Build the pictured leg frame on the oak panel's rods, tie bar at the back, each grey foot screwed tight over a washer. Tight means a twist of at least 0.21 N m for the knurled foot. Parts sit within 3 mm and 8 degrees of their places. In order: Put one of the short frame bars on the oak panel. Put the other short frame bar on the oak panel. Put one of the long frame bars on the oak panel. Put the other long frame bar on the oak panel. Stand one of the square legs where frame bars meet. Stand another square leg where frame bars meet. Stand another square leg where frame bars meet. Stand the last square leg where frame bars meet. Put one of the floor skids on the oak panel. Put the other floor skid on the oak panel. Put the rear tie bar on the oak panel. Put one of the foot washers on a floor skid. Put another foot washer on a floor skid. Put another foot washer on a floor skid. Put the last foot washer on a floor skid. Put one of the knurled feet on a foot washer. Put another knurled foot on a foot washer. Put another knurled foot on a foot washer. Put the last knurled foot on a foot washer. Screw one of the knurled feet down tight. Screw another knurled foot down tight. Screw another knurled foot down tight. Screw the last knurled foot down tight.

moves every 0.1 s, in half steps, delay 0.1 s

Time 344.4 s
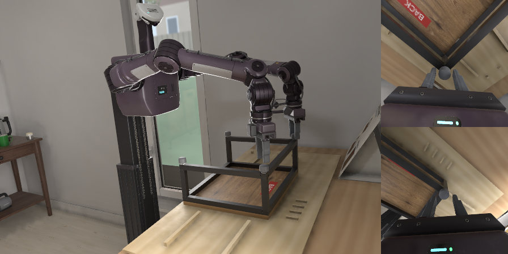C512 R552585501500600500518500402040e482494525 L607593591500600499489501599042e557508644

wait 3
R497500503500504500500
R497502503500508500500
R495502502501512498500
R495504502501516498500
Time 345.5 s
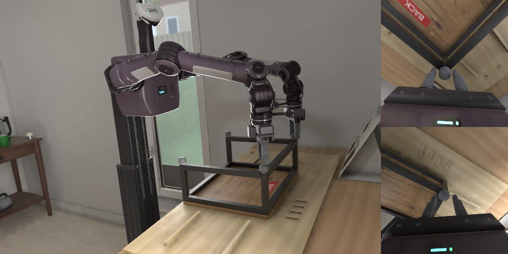C512 R553587501500600500499500400040e482497524 L607593591500600499489501599042e557508644

R496510505500520500500
R496514505500518500500
R495516502500514500500
R495516502498510499500
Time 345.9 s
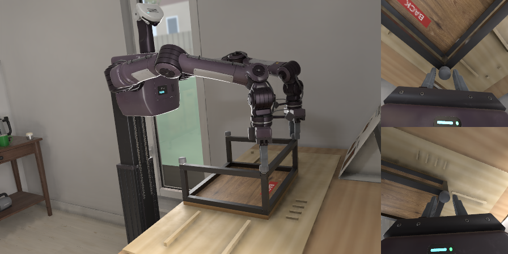C512 R553589501500600500484500401040e483500524 L607593591500600499489501599042e557508644

R497516503498506499500
R497516503
R495510502
hold
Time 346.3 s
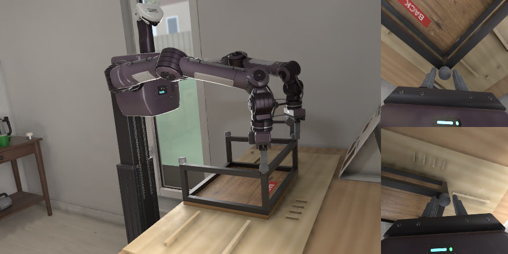C512 R553593501500600500480500402040e483502524 L607593591500600499489501599042e557508644

hold
R495498502500500500485 L494498504500500500483
hold
hold
hold
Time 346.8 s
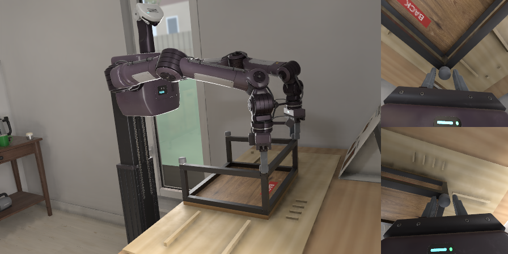C512 R553593501500600500480500402029e483502524 L607593591500600499489501599029e557508644

R495498502500506500500 L495498502500506500500
R495498502500534500500 L495498502500544500500
R495498502500562500500 L495498502500584500500
R495498502500574500500 L495498502501602498500
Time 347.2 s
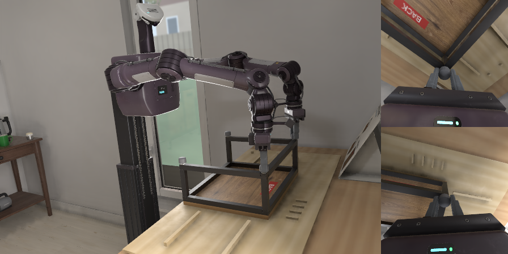C512 R553593501500600500463500407028e483503524 L607593591500600499512501599028e557507644

R494498504500576500500 L495498502498604499500e494480489
R494498504500576500500 L495498502500604500500
R496498505500576500500 L495498502500604500500
R496498505500576500500e513512510 L495498502498604499500
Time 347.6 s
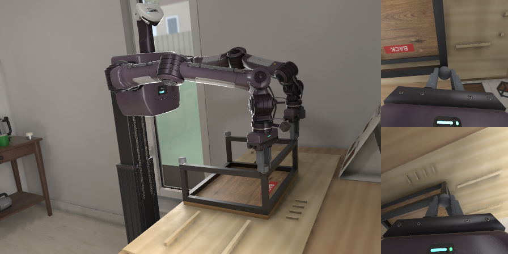C512 R553593501500600500418500443028e483506524 L607593591500600500580501560028e556502644

R496498505500576500500 L495498502498604499500
R496498505500576500500e510506511 L493498501500604500500e499508484
R496498505501576498500 L493498501500604500500
R496498505500576500500e512506512 L493498501500604500500e500510487
